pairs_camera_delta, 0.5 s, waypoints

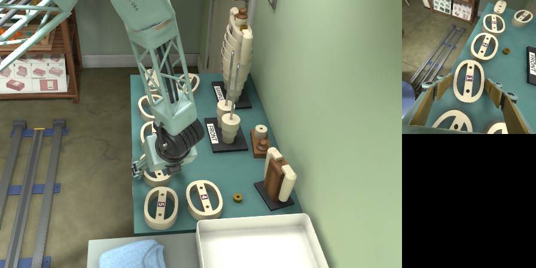R -133 103 1344, -25 31 92, 92 -21 32, 103. Base. Camera 1010, 7 -75 -66

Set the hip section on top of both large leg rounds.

position x=+0 y=+0 z=+0 rotation rx=-0.1 ry=+0.1 rz=+0.0 grip=-25 | base forward=+0 left=+0 turn_left=+0.0
